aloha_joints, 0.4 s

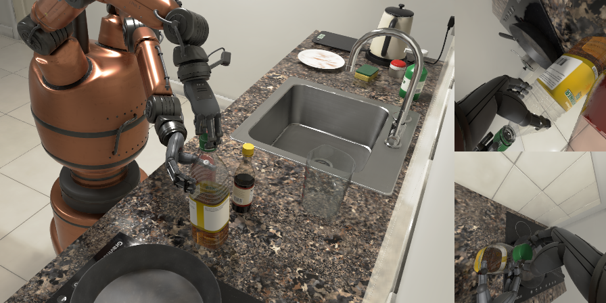R joints 3 43 -9 56 -40 49 45, 662 -362 277, 1 -1 -100, 77 -63 1, 28, tips 12 20 104, 21 61 105, 5 60 105, -9 35 49. L joints -44 97 -17 29 16 -11 -101, 652 -361 168, 98 -5 -17, 6 99 10, 66, tips 12 0 105, 17 -79 105, 3 -78 106, -11 -76 103. Torso joints 216. Camera 1020 -1023 780, -35 74 -58, 88 47 7
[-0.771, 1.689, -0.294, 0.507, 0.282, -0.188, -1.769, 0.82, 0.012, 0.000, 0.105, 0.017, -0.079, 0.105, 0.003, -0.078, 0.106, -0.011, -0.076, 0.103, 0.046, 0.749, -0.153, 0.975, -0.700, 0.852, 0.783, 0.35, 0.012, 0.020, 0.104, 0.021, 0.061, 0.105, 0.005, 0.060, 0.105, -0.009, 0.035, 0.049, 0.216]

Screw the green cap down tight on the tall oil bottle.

[-0.771, 1.692, -0.297, 0.503, 0.287, -0.186, -1.769, 0.63, 0.014, -0.026, 0.104, 0.017, -0.065, 0.106, 0.003, -0.070, 0.106, -0.011, -0.072, 0.103, 0.075, 0.735, -0.118, 0.987, -0.686, 0.825, 0.706, 0.17, 0.014, 0.029, 0.102, 0.020, 0.055, 0.104, 0.005, 0.055, 0.104, -0.009, 0.035, 0.047, 0.216]
